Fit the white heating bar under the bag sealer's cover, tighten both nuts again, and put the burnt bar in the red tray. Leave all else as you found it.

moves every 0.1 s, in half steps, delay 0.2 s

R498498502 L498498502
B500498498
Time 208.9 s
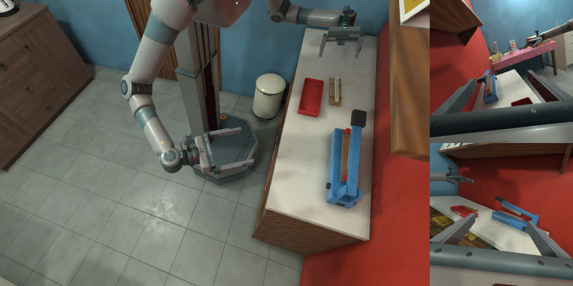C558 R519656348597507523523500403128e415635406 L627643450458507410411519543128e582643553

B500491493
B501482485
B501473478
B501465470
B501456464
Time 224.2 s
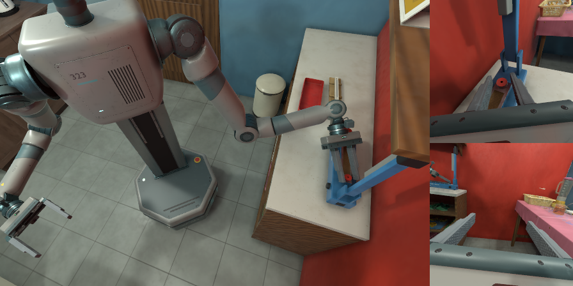C558 R347686281589507454454500411128e305666393 L613684321513548413401500485044e523674380

hold
hold
L500498502500500500460
L500498502500500500460
L500498502500500500473
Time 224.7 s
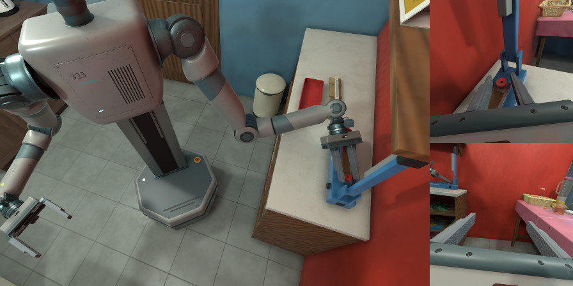C558 R347686281589507454454500411128e305666393 L613684321513548413401500485044e523674380

hold
L500498502500496500500
L502498502500480500500
L504498502500462500500
L506498503500448500500
L506498505500442500500
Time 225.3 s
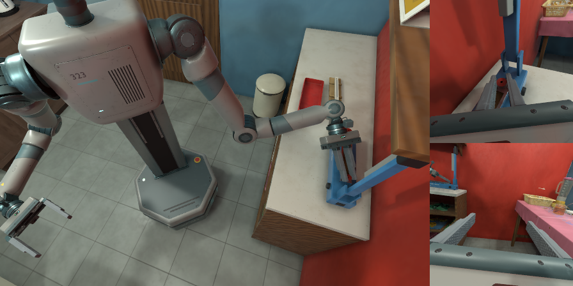C558 R347686281589507454454500411128e305666393 L613684322518548414402500479024e521675379

L506498505498442498500
L504498504498442498500
L504498504498442500500
L503498506500442500500
L503498506500442500500
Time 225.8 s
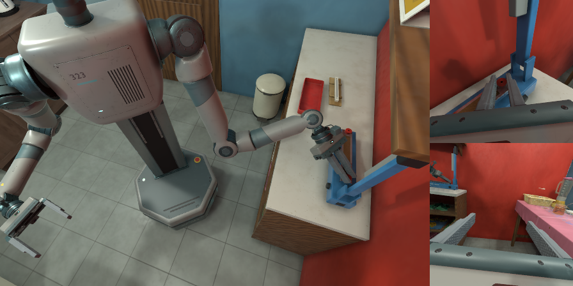C558 R346686281589507454454500411128e305666393 L615684322554547430421500439024e501679365

L503498506500446500500
L501498506500462500500
L500498504
hold
hold
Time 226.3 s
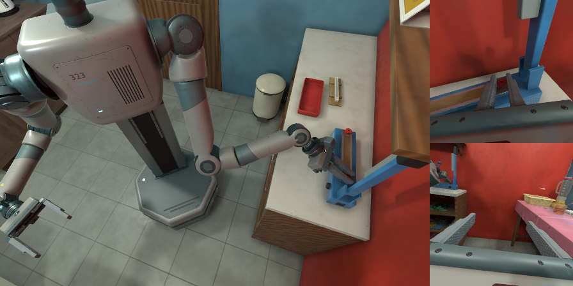C558 R346686281589507454454500411128e305666393 L615684323576547456450500414024e483673344

hold
L498498502500500500510
L498498502500500500506
hold
hold
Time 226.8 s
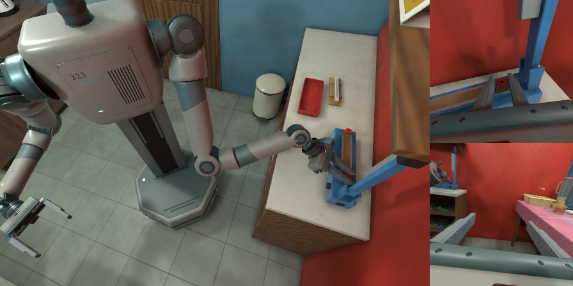C558 R346686281589507454454500411128e305666393 L615684323576547456450500413034e483673343

hold
Le501508514
R500498502 Le503516530
Le503524545
L500500502497500494500e495526550
L500500502490500483500e476530554
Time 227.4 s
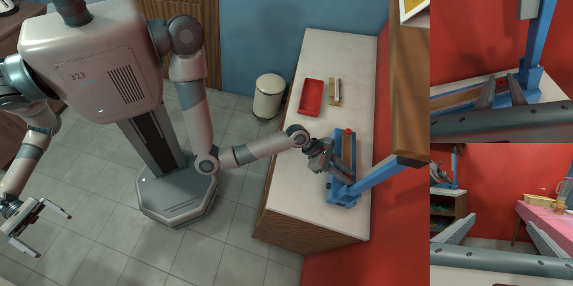C558 R346686281589507454454500411128e305666393 L615684323576548456450500413030e482674345

L498498502481500470500
L495496506476500459500
L493496507475500455500
L493496509476498459500
L497500514483498470500
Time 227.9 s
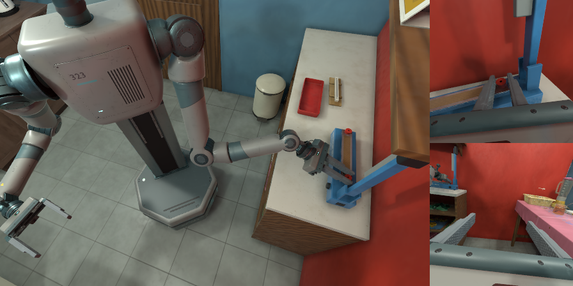C558 R346686281589507454454500411128e305666393 L615683323583528452450501413030e477681358

L504500519
L521500512497500494500
L549498491
L573498471
L593498461
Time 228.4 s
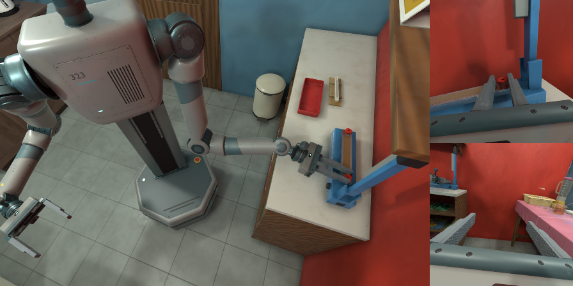C558 R346686281589507454454500411128e305666393 L615683324586509451450500413031e474686374

L579498458
L543498458
L495498473
L445498504e447508505
L414498537
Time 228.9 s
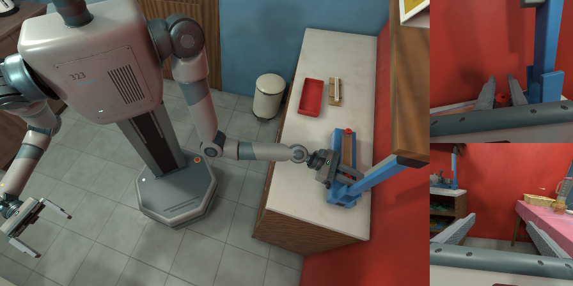C558 R347686281589507455454500411128e305666393 L629683315587509452451500413030e488683368

L394498549
L410498553
L452498551
L505500533
L555500498
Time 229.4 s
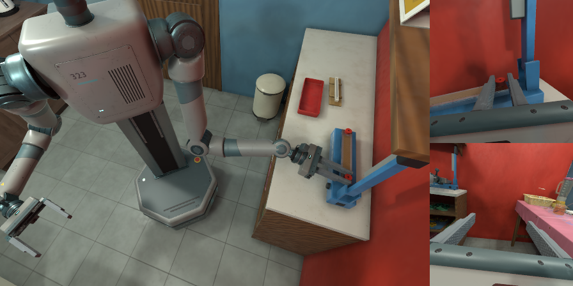C558 R346686281589507454454500411128e305666393 L613683324587509452452501413030e473685372

L584502465
L603498452
L590498451
L549498453
L495498471
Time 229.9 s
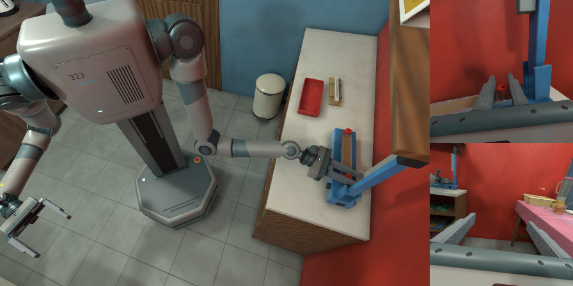C558 R346686281589507454454500411128e305666393 L625683319587509451451500413031e482685372

L445498504
L414498535e417516528
L394498549
L410498553
L452500551
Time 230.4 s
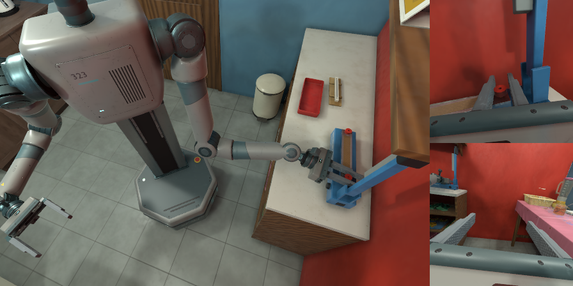C558 R347686281589507455455500411128e305666393 L621683319587509452451501413031e481684369

L503500532
L548498501
L576500470
L593498459
L584498465
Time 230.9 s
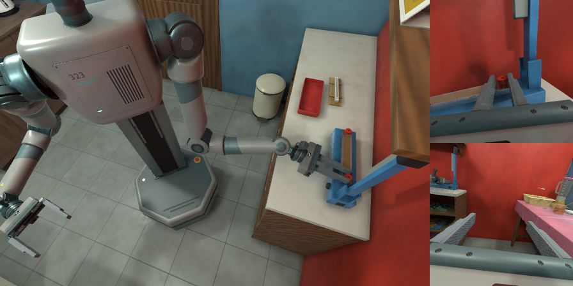C558 R346686281589507454454500411128e305666393 L616683324586509451450500413031e474686375

L556498480
hold
hold
hold
hold
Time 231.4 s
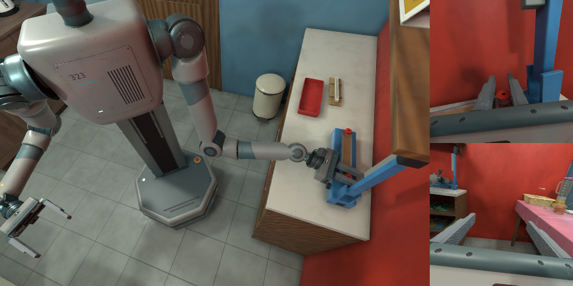C558 R346686281589507454454500411128e305666393 L628683317587509451451500413031e487683369

L494500495
L484498484
L464498494
L446498516
L434500533
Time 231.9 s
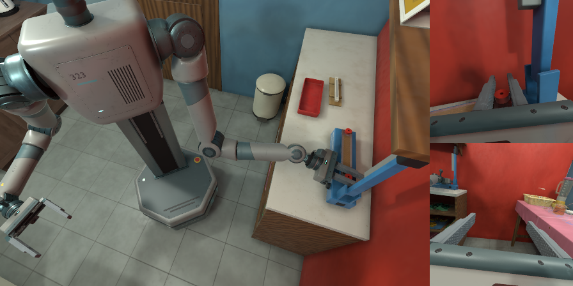C558 R346686281589507455454500411128e305666393 L627683317587509452452500412030e486683368

L432500537
L453498529
L478498522500500502500e480506516
L497498510510504519500e507492473
L504500502522508539500e532476427
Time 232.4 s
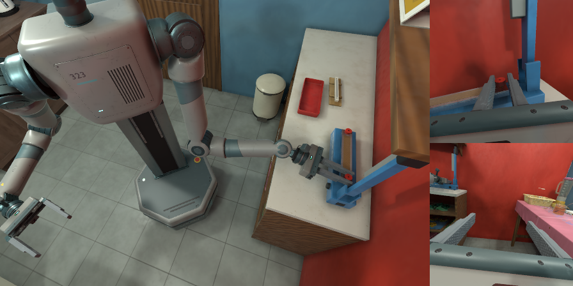C558 R346686281589507454454500411128e305666393 L615683323587509452451501413030e474685371

L504498500532510556500
L500502504538510562500
L495502508538508560500
L495500510533508554500
L495498508522504537500
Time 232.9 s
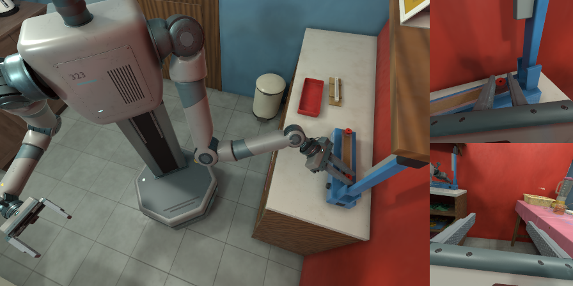C558 R346686281589507454454500411128e305666393 L615683322575545452445501416030e482680358

L497498506512502519500
hold
hold
hold
hold
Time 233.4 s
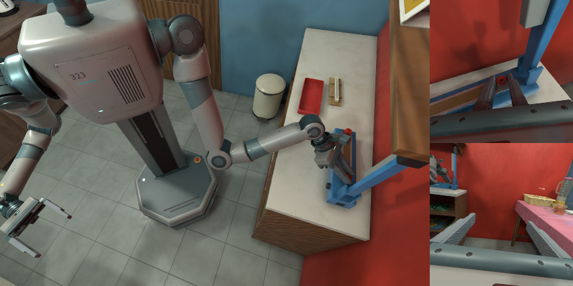C558 R346686281589507454454500411128e305666393 L614683324562565457443500417030e495674350

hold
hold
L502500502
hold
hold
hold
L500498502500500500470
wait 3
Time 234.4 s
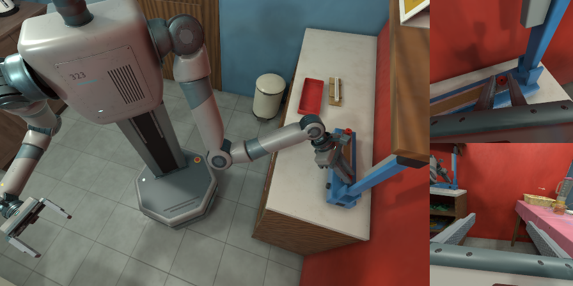C558 R346686281589507454454500411128e305666393 L614684324562565457443500418028e495674350

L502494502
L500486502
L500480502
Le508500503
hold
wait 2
